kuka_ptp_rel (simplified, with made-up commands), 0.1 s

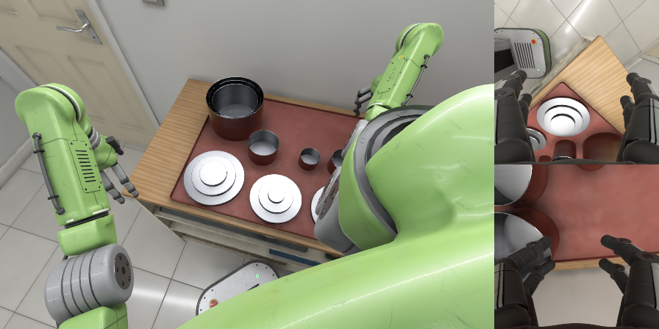R joints 60 30 36 46 121 146 21, 354 -676 145, 0 0 -100, 77 64 0, 64, tips 18 -40 146, 18 40 147, -18 40 146, -18 -40 146. L joints -10 -6 81 43 105 165 -65, 515 120 181, 0 0 -100, 100 0 0, 126, tips 18 74 147, 18 -74 147, -18 -74 147, -18 74 147. Torso joints 761. Base. Head -30 60. Camera 91 -36 740, 43 -25 -87, -50 -87 0

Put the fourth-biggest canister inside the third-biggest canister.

R: PTP_REL {A1 2.24, A2 3.52, A3 -3.58, A4 -1.56, A5 2.45, A6 -3.24, A7 0.19}
R: GRIP(64.6)
